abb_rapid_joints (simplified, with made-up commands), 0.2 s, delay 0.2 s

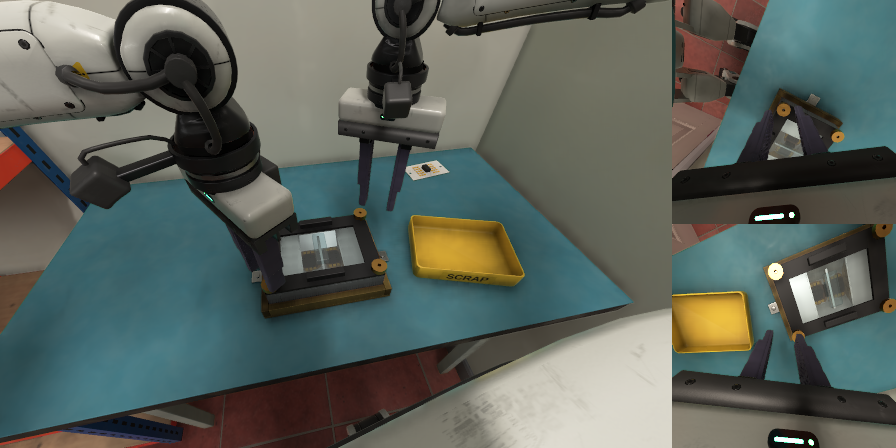R joints 134 42 -125 107 -60 79 91, 428 -213 116, -1 0 -100, 62 78 0, 36. L joints 108 14 -90 104 -72 90 -154, 362 -6 103, 0 0 -100, 90 44 0, 36. Torso joints 238. Base. Camera 145 -29 406, 64 -24 -73, -36 -93 0
T_ROB_R: MoveAbsJ [133.8,41.8,-125.3,106.7,-60.3,79.5,90.5], v10, fine, tool0;
T_ROB_R: g_MoveTo 36.1;
T_ROB_L: MoveAbsJ [107.8,13.7,-90.1,103.5,-72.3,89.8,-154.0], v10, fine, tool0;
T_ROB_L: g_MoveTo 36.3;
Set_torso [237.7];
Set_base [0.0,0.0,0.0];

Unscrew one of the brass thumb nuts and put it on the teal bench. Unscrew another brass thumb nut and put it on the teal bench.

T_ROB_R: MoveAbsJ [131.1,38.0,-125.2,103.0,-60.5,77.6,136.3], v80, fine, tool0;
